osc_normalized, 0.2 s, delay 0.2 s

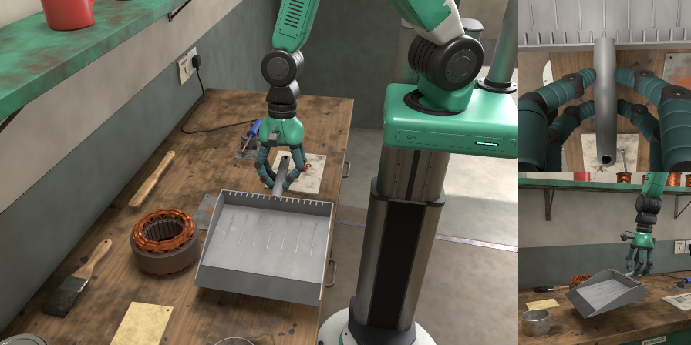R 274 -318 165, 16 1 -99, 0 -100 -1, 15, tips 19 -15 146, 18 16 146, -18 16 146, -18 -14 145. Camera 1055 -160 724, -80 -21 -56, -24 97 -3

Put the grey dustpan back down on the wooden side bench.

[-0.045, 0.005, -0.087, -0.006, -0.052, -0.005, 1.00, 0.000, 0.000, 0.000, 0.000, 0.000, 0.000, 0.000, 0.000, 0.000, 0.000, 0.000, 0.000]
